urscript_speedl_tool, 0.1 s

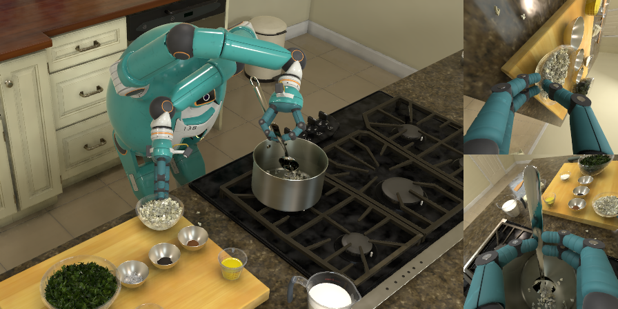R 179 950 1416, -15 58 -80, -93 19 31, 5, tips 0 -13 130, 12 9 130, -12 9 131. L -123 1111 1371, 5 68 -73, 4 -73 -68, 0, tips 0 9 145, 12 -8 146, -12 -8 146. Camera 2108, 3 58 82, 100 -6 0

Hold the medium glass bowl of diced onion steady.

speedl(in_tool([-0.013, -0.034, -0.045, 0.58, 0.30, -0.28]), a=5) # right
rq_move(255) # right
set_thumb([0.000, 0.000, 0.000]) # right
set_index([0.000, 0.000, 0.000]) # right
set_middle([0.000, 0.000, 0.000]) # right
speedl(in_tool([0.000, 0.000, 0.000, 0.00, 0.00, 0.00]), a=5) # left
rq_move(254) # left
set_thumb([0.000, 0.000, 0.000]) # left
set_index([0.000, 0.000, 0.000]) # left
set_middle([0.000, 0.000, 0.000]) # left
